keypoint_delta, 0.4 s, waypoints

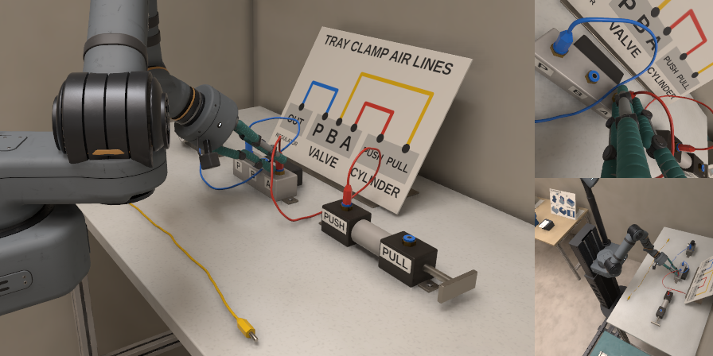R 12 408 1047, 69 60 40, 51 -80 33, 17. Camera 1334, 0 39 92, 100 0 0

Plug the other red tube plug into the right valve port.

R500499500509486505491514493
